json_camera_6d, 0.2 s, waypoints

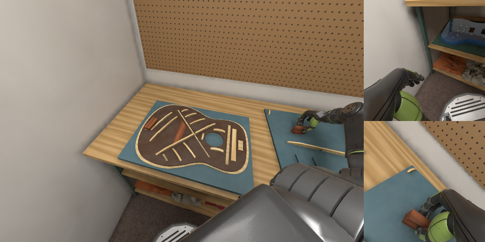R 614 33 694, 0 69 72, 5 -72 69, 19, tips 15 28 125, 24 62 125, 6 62 126, -10 40 66, -21 39 59. L -254 515 419, 37 57 74, 59 47 -66, 96, tips 15 12 123, 21 -106 124, 4 -106 125, -13 -107 122, -28 -104 102. Base. Head -29 46. Camera 1432, 0 -70 -72
{"right": {"position": [0.614, 0.033, 0.694], "rotation": [-0.999, -0.035, 0.039, 0.052, -0.718, 0.694], "gripper": 0.019, "thumb": [0.015, 0.028, 0.125], "index": [0.024, 0.062, 0.125], "middle": [0.006, 0.062, 0.126], "ring": [-0.010, 0.040, 0.066], "little": [-0.021, 0.039, 0.059]}, "left": {"position": [-0.254, 0.515, 0.419], "rotation": [0.721, -0.675, 0.155, 0.585, 0.473, -0.659], "gripper": 0.096, "thumb": [0.015, 0.012, 0.123], "index": [0.021, -0.106, 0.124], "middle": [0.004, -0.106, 0.125], "ring": [-0.013, -0.107, 0.122], "little": [-0.028, -0.104, 0.102]}, "base": [0.000, 0.000, 0.000], "head": [-0.500, 0.798]}

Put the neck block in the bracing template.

{"right": {"position": [0.614, 0.034, 0.694], "rotation": [-0.999, -0.035, 0.039, 0.052, -0.718, 0.694], "gripper": 0.004, "thumb": [0.016, 0.037, 0.122], "index": [0.023, 0.058, 0.124], "middle": [0.006, 0.059, 0.123], "ring": [-0.010, 0.040, 0.063], "little": [-0.020, 0.039, 0.057]}, "left": {"position": [-0.255, 0.515, 0.419], "rotation": [0.721, -0.676, 0.155, 0.585, 0.473, -0.659], "gripper": 0.096, "thumb": [0.015, 0.012, 0.123], "index": [0.021, -0.106, 0.124], "middle": [0.004, -0.106, 0.125], "ring": [-0.013, -0.107, 0.122], "little": [-0.028, -0.104, 0.102]}, "base": [0.000, 0.000, -0.001], "head": [-0.498, 0.797]}
